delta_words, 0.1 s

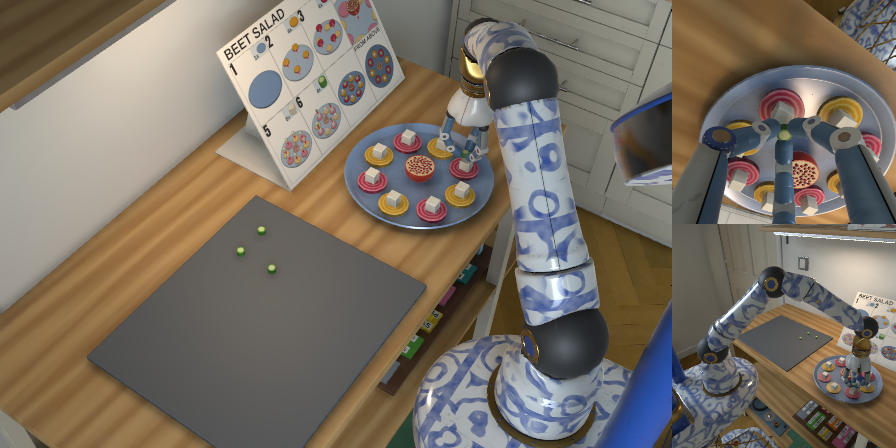R 250 1062 1131, 0 100 -1, -56 -1 -83, 11, tips 0 -13 146, 12 6 146, -12 7 146. Base. Camera 1127, 0 75 66, 100 0 0

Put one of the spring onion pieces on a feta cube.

R right 3 down 9 away 2 tipaway 0 close 11t500505497i494497497m506496496 B500500500
